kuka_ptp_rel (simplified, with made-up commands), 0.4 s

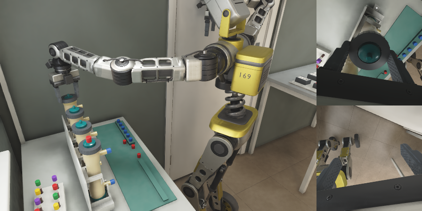R joints 9 121 25 121 -50 101 -148, 274 -319 1226, 3 -7 -100, 13 -99 7, 110. L joints 85 44 -65 38 -109 100 161, 556 475 1038, 0 -1 -100, -18 -98 1, 68. Torso joints 459. Base. Camera -291 1003 1503, 50 -72 -48, -82 -58 1

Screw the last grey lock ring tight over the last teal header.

R: PTP_REL {A1 0.34, A2 -0.21, A3 -0.08, A4 0.17, A5 0.00, A6 0.18, A7 0.10}
L: PTP_REL {A1 -1.32, A2 3.90, A3 1.80, A4 6.93, A5 1.49, A6 -1.38, A7 2.65}
L: GRIP(54.5)
